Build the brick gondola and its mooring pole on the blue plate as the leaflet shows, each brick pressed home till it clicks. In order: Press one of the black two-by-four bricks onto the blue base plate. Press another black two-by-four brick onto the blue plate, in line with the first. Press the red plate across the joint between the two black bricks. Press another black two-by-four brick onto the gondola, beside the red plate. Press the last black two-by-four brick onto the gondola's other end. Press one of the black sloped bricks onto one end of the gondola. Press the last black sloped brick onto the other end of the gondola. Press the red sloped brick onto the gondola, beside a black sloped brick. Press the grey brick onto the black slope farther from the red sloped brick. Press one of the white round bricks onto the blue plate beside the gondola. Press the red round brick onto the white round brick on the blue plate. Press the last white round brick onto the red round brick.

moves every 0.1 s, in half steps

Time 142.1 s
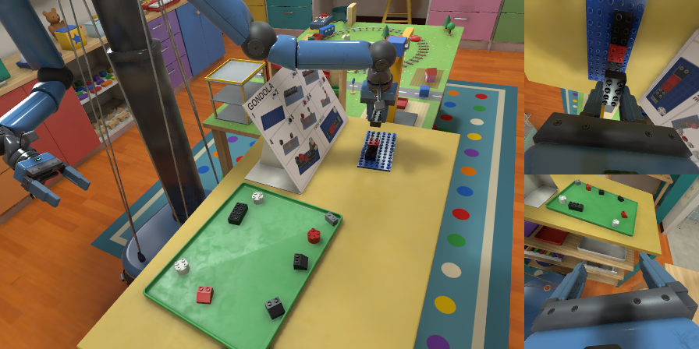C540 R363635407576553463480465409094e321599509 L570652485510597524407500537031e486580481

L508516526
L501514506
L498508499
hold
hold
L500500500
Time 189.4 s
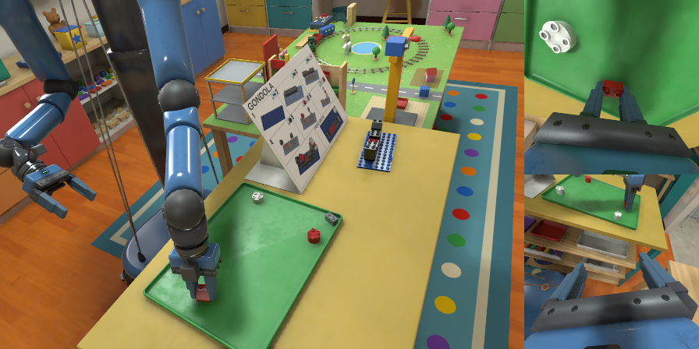C540 R363645407576553463480465409094e321609509 L447668352497599483599501486031e436595440

L559456504498502499500
L584456508497502498500
L596460509497502498500
L599468511498504496500
L600474513
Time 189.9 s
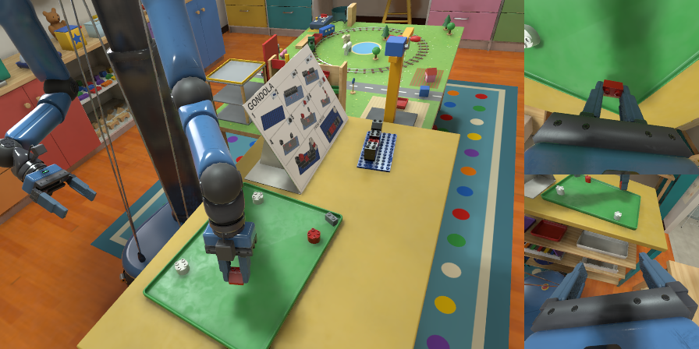C540 R363645407576553463480465409094e321609509 L469657355498598481599499483031e444595441

L602478514497502498500
L602482517497504498500
L603486519498504496500
L603486519496502495500
L602490524495502496500
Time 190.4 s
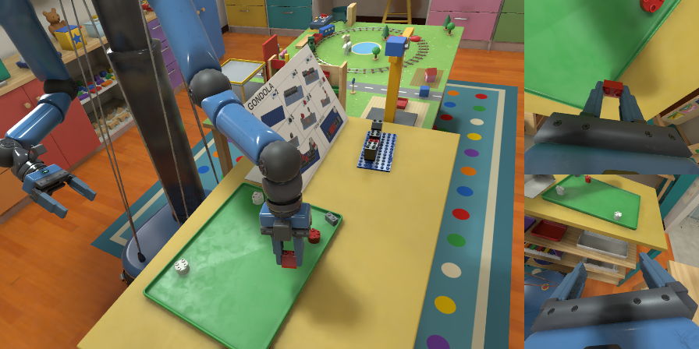C540 R363645407576553463480465409094e321609509 L497653359500598478598496480031e457590441

L600490527495502496500
L599492531496502495500
L598492536493502492500
L595494543492504491500
L592496551493502492500
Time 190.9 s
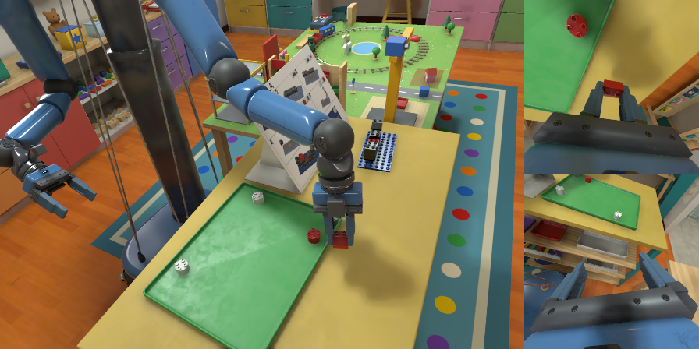C540 R363645407576553463480465409094e321609509 L525651369504596473597489478031e469587444

L589496559496502492500
L581498568501500488500
L571498578508500486500
L560496587511502496500
L549496591511502506500
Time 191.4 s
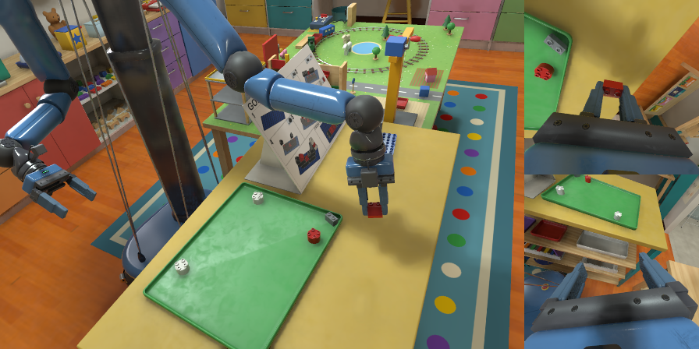C540 R363645407576553463480465409094e321609509 L546650389511596475596483476031e477586452

L541496595508504509500
L537498600507504510500
L535498601506504509500
L531496598504504508500
L526496599504504505500
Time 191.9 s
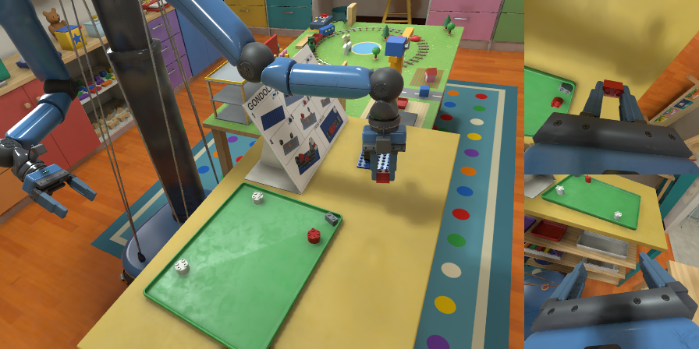C540 R363645407576553463480465409094e321609509 L557649416502598480596492472031e484586462

L525496601502504504500
L523500602502504504500
L522500604502504504500
L521500603502504504500
L519502602502504504500
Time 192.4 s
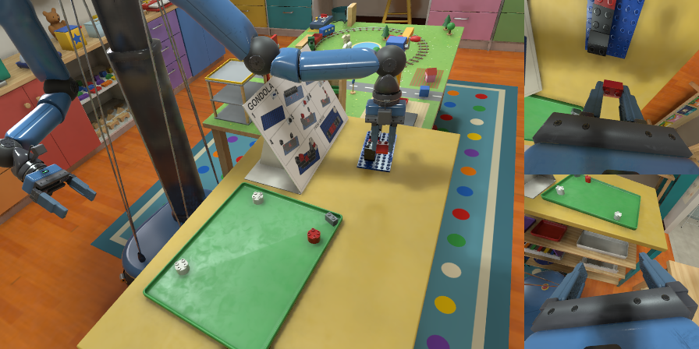C540 R363645407576553463480465409094e321609509 L563649445497598482595497468031e487587475

L518504603503502502500
L515506604503502502500
L515508604502504501500
L513512600502504501500
L510516577500502503500
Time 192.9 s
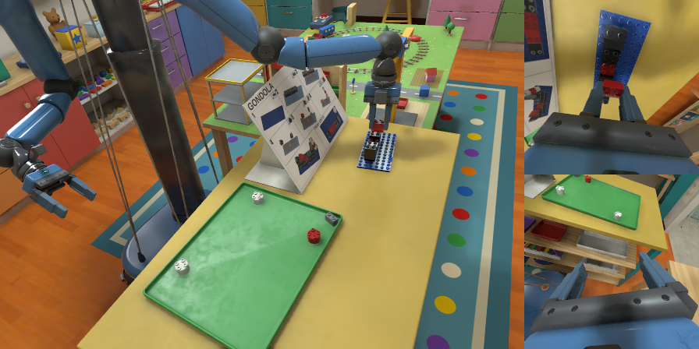C540 R363645407576553463480465409094e321609509 L567651473495598483594499465031e491585487

L506518552500502503500
L504516528
L501512508
L498508499
hold
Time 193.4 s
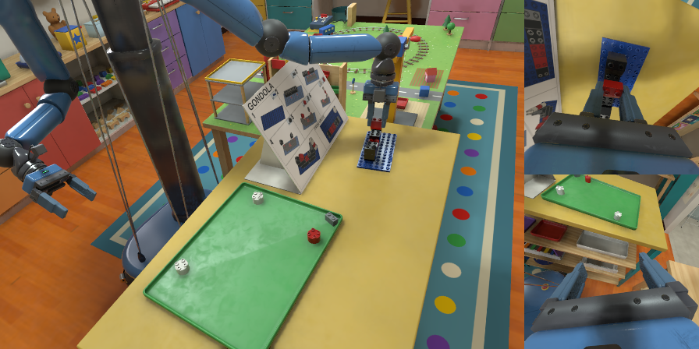C540 R363645407576553463480465409094e321609509 L568655481493598483593500464031e494582490

hold
hold
L500512500503500500500
L499522502503502500500
L499522502
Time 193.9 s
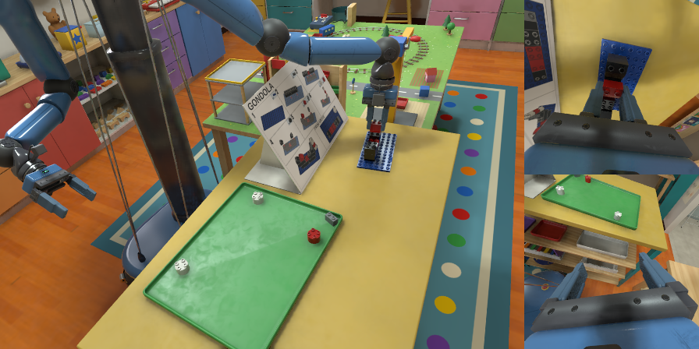C540 R363645407576553463480465409094e321609509 L568659481493599485593501463031e494582489

L499516502
L500510500
L500508500
L500508500
L497514500
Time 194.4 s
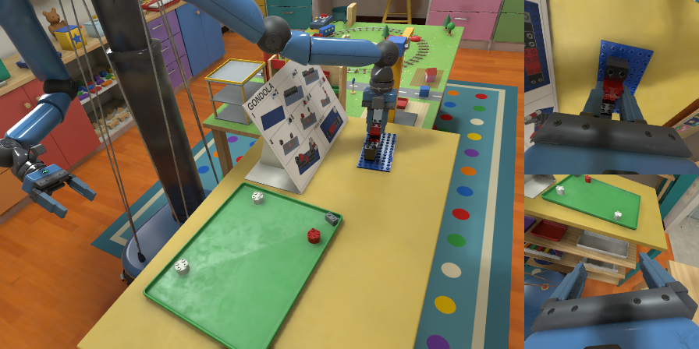C540 R362645407576553463480465409094e321609509 L568660481494599485593500463031e496580489

L494522501
L493528500500500503500
L492530501
hold
hold
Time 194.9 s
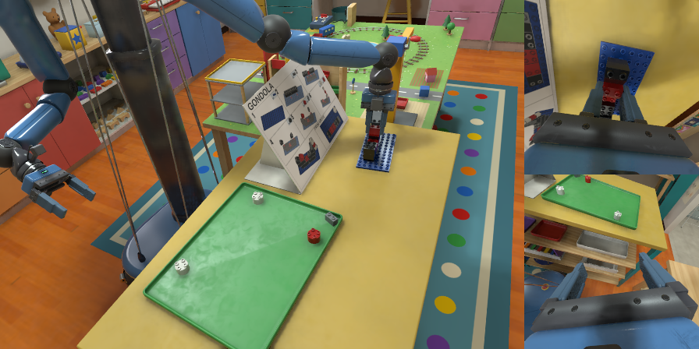C540 R362645407576553463480465409094e321609509 L568662481494599485593500463031e496580489

R504498501
hold
hold
L498512499
L500506500502500501513
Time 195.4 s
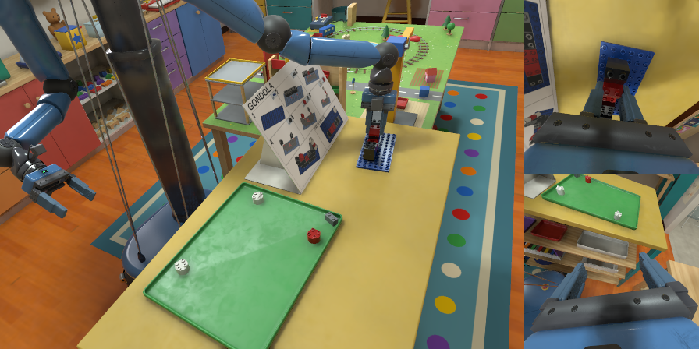C540 R362645408576553463480465409094e321609509 L568662481493599485593501463031e496580489

L500504500
L500504500500500500500
L497504500
hold
hold
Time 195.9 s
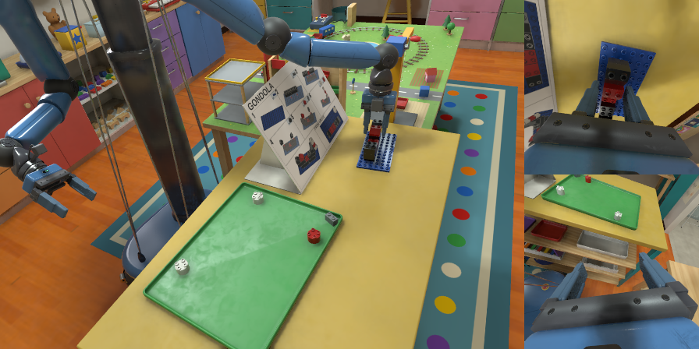C540 R363645408576553463480465409094e321609509 L568662481493599485593501463044e495581489

hold
hold
R500496500 L500496500
R500482500e500482500 L500482500e500482500
R500466500e500464500 L500466500e500464500
R498454499e500458500 L500454500e498458499
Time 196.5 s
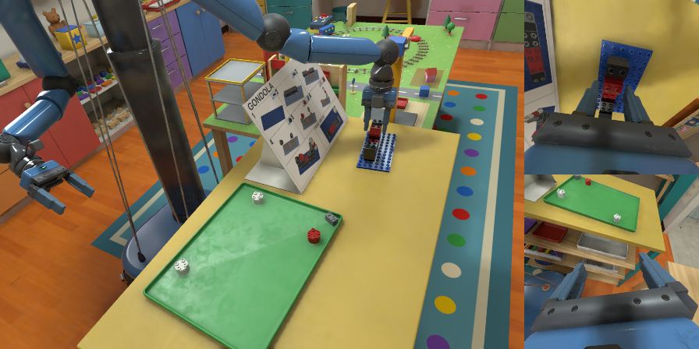C540 R363641407576553463480465409094e321605509 L568658481494599485593501463044e495577489

R499450502e500460500 L499450502e496464499
R500456500e500460500 L499454502e497464500
R500462500e500460500 L500462500e500460500
R500472500e500460500 L500472500e506456499
R500488500e500476500 Le506470499
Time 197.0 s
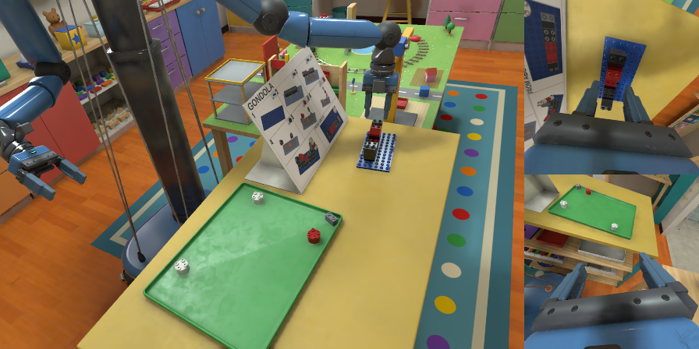C540 R363629408576553463480465409094e321594509 L568647481493599485593501463044e495566489

L500498500
hold
hold
hold
L498488479501484498497
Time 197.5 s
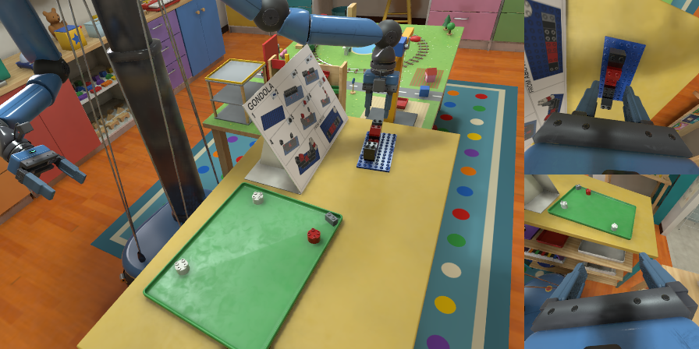C540 R363629407576553463480465409094e321593509 L568647481493599485593501463044e495565489

L495478456502466494500
L492470434502450491500
L487466418499438492500
L483466412497434490500
L480472413496432489500
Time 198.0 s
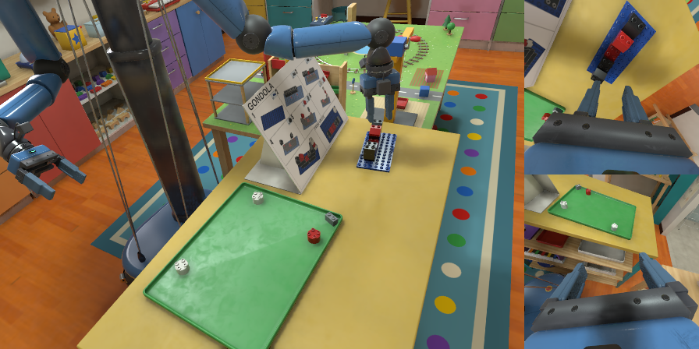C540 R363629407576553463480465409094e321593509 L565639463508599486599493511041e481577482

L479476412491432488500
L476480412490434487500
L471484411487436490500
L468488409486436492500
L463492412487438498500
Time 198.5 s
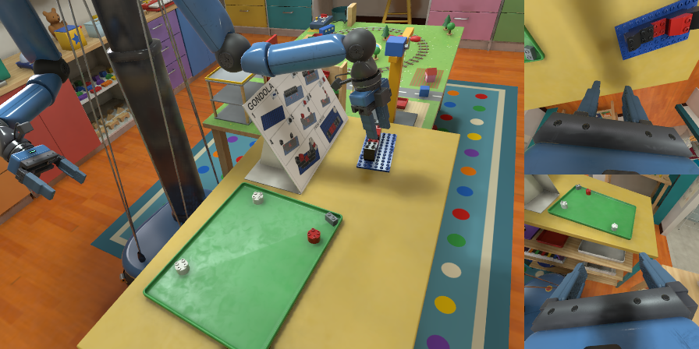C540 R363629408576553463480465409094e321593509 L558633438527596488572488568041e468584474

L456498415489438504500
L450510420493436510500
L445520427496434515500
L442528434496432515500
L441534441496432509500
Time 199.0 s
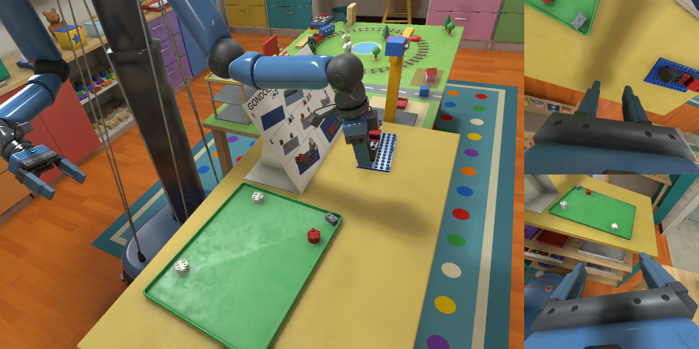C540 R363629407576553463480465409094e321593509 L544637416523597499519497598041e465582463

L438544449495432506500
L439552455496432505500
L442560461495430504500
L444562468496434502500
L457556481499448502500
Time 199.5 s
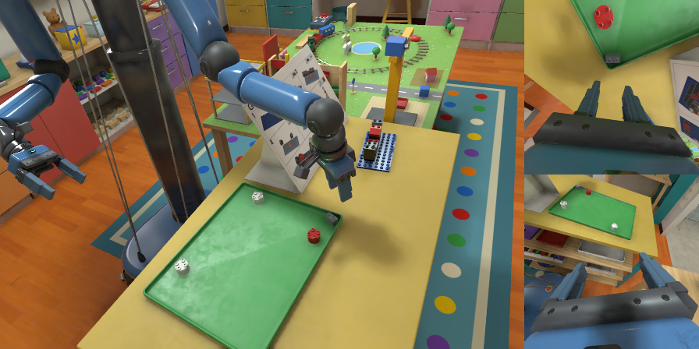C540 R363629407576553463480465409094e321593509 L527652404516598509456499590041e462581455

L473544490499464502500
L486532495497482500500
L496522499
L500512500
hold
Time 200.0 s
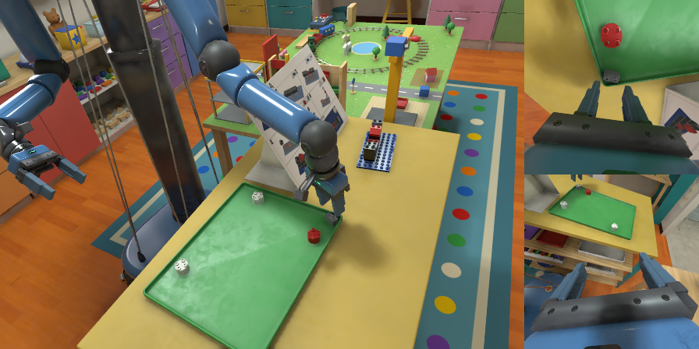C540 R363629407576553463480465409094e321593509 L523661403514598510441500581041e463579452

hold
hold
L501520498500504500500
L504540495500506500500
L502538497500504500500
